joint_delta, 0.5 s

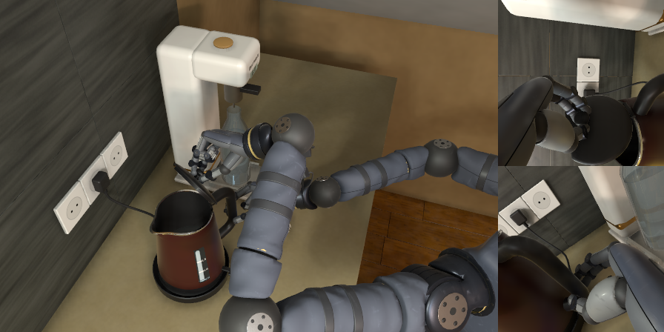R joints 80 -21 -91 66 -157 31 -42, 478 419 96, -14 92 -37, 99 15 0, 17, tips 15 31 123, 24 62 125, 6 63 125, -10 43 56, -22 42 51. L joints -39 104 75 116 56 -103 16, 451 493 292, 0 69 -73, -99 -11 -11, 7, tips 12 -40 122, 25 -65 126, 5 -61 124, -10 -43 56, -22 -42 51. Torso joints 627. Camera -131 670 932, 63 -30 -71, -43 -90 0

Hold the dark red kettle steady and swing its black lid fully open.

R501499500499503498499485t503531486i497482493m499484492r500500500l500500500 L466551496530453463508493t508473487i495525490m501513493r500501500l501501500 T499
